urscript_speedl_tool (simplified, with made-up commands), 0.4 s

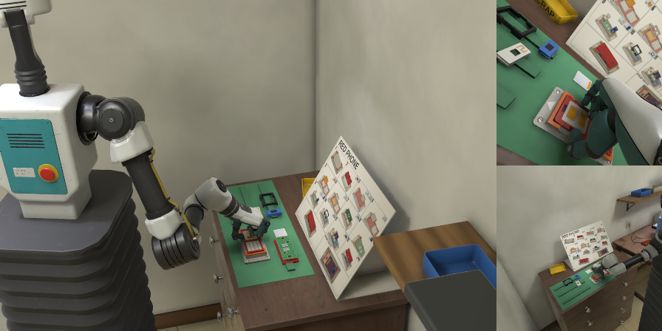R -56 1180 1567, 1 100 0, 97 -1 24, 26, tips 16 18 106, 16 76 108, 6 44 74, -10 40 66, -21 39 59. Base. Camera 1196, -3 51 86, 100 5 0

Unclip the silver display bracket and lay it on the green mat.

speedl(in_tool([0.001, -0.001, 0.000, 0.00, 0.00, 0.07]), a=5)
rq_move(204)
set_thumb([0.003, 0.012, -0.001])
set_index([0.002, -0.018, 0.000])
set_middle([0.000, 0.000, 0.000])
set_ring([0.000, 0.000, 0.000])
set_little([0.000, 0.000, 0.000])
set_base([0.000, 0.000, 0.000])
